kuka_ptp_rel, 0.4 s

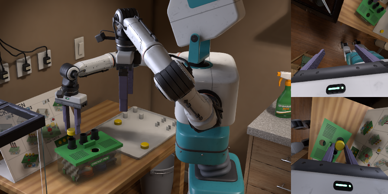R joints 89 18 -91 64 -90 89 -22, 572 -110 197, 0 0 -100, 93 -37 0, 40. L joints 156 48 -110 109 140 -106 60, 301 220 500, 0 0 -100, 0 -100 0, 128. Torso joints 401. Base. Camera 135 1490 1063, 8 -91 -40, -100 -9 2

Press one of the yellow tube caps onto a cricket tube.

R: PTP_REL {A1 -0.77, A2 -0.67, A3 -0.30, A4 -1.14, A5 -0.29, A6 -0.62, A7 -0.37}
R: GRIP(30.3)
